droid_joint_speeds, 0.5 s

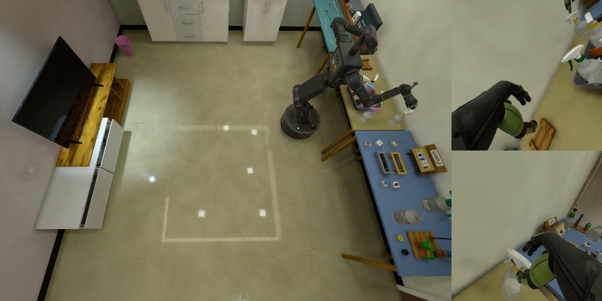R joints 50 16 -22 77 -13 -82 76, 696 -301 1021, 47 1 -88, 47 -84 25, 42, tips 15 18 124, 24 75 126, 6 75 126, -10 40 66, -21 39 59. L joints 97 99 -98 135 57 -38 23, 421 334 1061, 40 6 -92, -84 43 -34, 41, tips 15 -18 124, 24 -75 125, 6 -75 125, -10 -40 66, -21 -39 60. Torso joints 460. Base. Camera -1014 -1508 2482, -1 38 -93, 100 7 2

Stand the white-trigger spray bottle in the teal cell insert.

[0.27, -0.14, 0.01, -0.64, -0.22, 0.12, 0.31, 0.56, 0.000, 0.000, 0.000, 0.000, 0.000, 0.000, 0.000, 0.000, 0.000, 0.000, 0.000, 0.000, 0.000, 0.000, 0.000, 0.00, 0.00, 0.00, 0.00, 0.00, 0.00, 0.00, 0.57, 0.000, 0.000, 0.000, 0.000, 0.000, 0.000, 0.000, 0.000, 0.000, 0.000, 0.000, 0.000, 0.000, 0.000, 0.000, 0.000, 0.000, 0.000, 0.000]
